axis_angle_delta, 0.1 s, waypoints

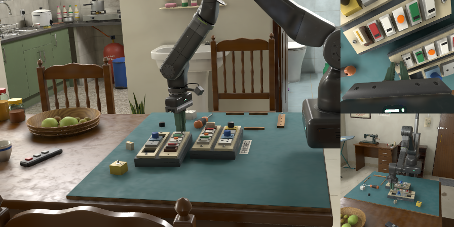R 582 -124 63, -1 0 -100, 34 94 0, 13. Base. Camera 270 1503 573, 20 -94 -26, -98 -19 -7

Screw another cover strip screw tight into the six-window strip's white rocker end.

position: 0.0 0.1 0.0; rotation: 0.01 -0.12 -0.99 0.8; gripper: 0.0
base: 0.0 0.0 0.0
